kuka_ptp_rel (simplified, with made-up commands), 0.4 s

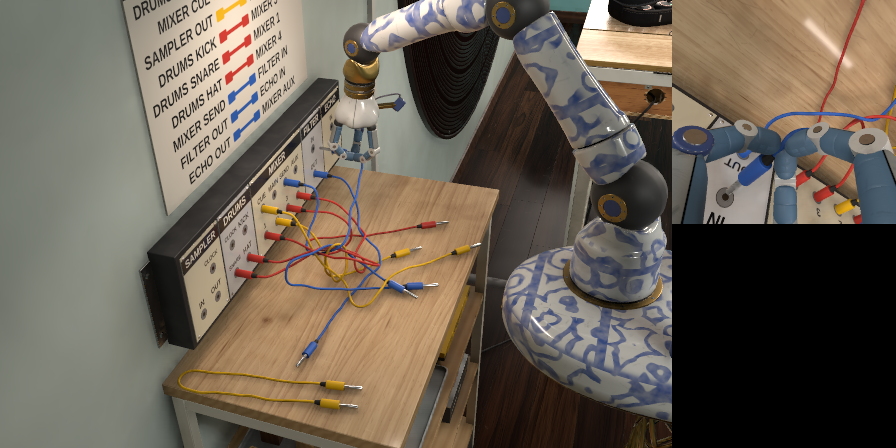R joints 23 36 6 81 -1 57 -118, 590 -170 151, 11 0 -99, -19 98 -2, 1, tips 0 -12 132, 7 5 132, -4 4 133. Torso joints 582. Base. Camera 90 1079 896, 33 -76 -56, -93 -37 -5

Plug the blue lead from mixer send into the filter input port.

PTP_REL {A1 -0.51, A2 2.38, A3 0.45, A4 -4.12, A5 -0.44, A6 0.82, A7 -0.57}
GRIP(0.0)
